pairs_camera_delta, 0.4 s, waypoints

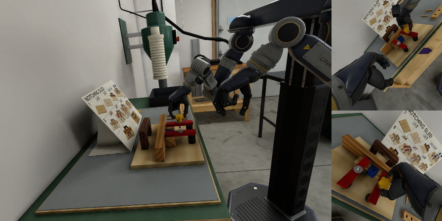R 60 22 805, 10 94 33, -99 11 0, 24, tips 15 20 124, 15 74 126, 6 44 69, -9 40 61, -21 40 55. L 208 2 535, 10 94 33, 94 2 -35, 38, tips 15 -20 124, 24 -73 125, 7 -73 125, -10 -40 66, -21 -39 60. Base. Camera 417, -11 -94 -33

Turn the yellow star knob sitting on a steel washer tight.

R: position x=+1 y=+0 z=+0 rotation rx=-4.2 ry=-39.6 rz=-14.4 grip=+8 thumb thumb_x=+0 thumb_y=-5 thumb_z=+0 index index_x=+0 index_y=+5 index_z=+0 middle middle_x=+0 middle_y=+0 middle_z=+4 ring ring_x=+0 ring_y=+0 ring_z=+2 little little_x=+0 little_y=+0 little_z=+2 | L: position x=+0 y=-1 z=+1 grip=+1 thumb thumb_x=+0 thumb_y=+0 thumb_z=+0 index index_x=+0 index_y=+0 index_z=+0 ring ring_x=+0 ring_y=+0 ring_z=+0 little little_x=+1 little_y=+0 little_z=-1 | base forward=+0 left=+0 turn_left=+0.0
